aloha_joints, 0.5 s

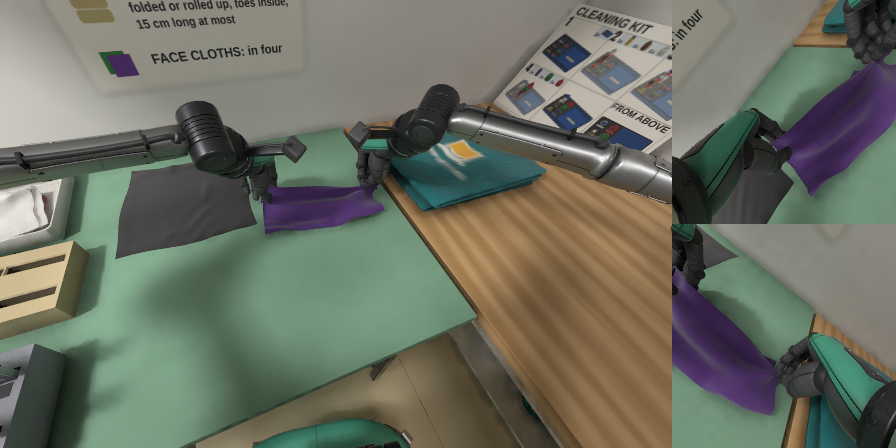R joints 88 54 -82 104 61 -61 45, 585 -168 838, -5 5 -100, 98 19 -4, 0, tips 16 47 121, 21 58 125, 4 55 123, -12 53 122, -27 54 109. L joints 100 36 -97 102 57 -61 64, 573 39 835, -4 -4 -100, -98 22 3, 0, tips 16 -45 122, 20 -60 125, 3 -58 125, -13 -52 122, -27 -54 109. Torso joints 178. Base. Head -10 38. Camera 174 -15 1217, 63 -14 -76, -17 -98 4
[1.749, 0.626, -1.695, 1.773, 0.987, -1.071, 1.121, 0.00, 0.016, -0.045, 0.122, 0.020, -0.060, 0.125, 0.003, -0.058, 0.125, -0.013, -0.052, 0.122, -0.027, -0.054, 0.109, 1.541, 0.949, -1.431, 1.815, 1.057, -1.057, 0.784, 0.00, 0.016, 0.047, 0.121, 0.021, 0.058, 0.125, 0.004, 0.055, 0.123, -0.012, 0.053, 0.122, -0.027, 0.054, 0.109, 0.178, 0.000, 0.000, 0.000, -0.174, 0.665]

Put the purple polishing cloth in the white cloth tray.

[1.749, 0.626, -1.695, 1.773, 0.987, -1.071, 1.121, 0.00, 0.019, -0.066, 0.111, 0.020, -0.044, 0.119, 0.004, -0.048, 0.121, -0.013, -0.052, 0.122, -0.027, -0.054, 0.109, 1.492, 0.993, -1.442, 1.882, 0.930, -0.986, 0.868, 0.00, 0.019, 0.067, 0.111, 0.020, 0.042, 0.119, 0.005, 0.050, 0.121, -0.013, 0.053, 0.122, -0.027, 0.055, 0.109, 0.178, 0.000, 0.000, 0.000, -0.176, 0.665]
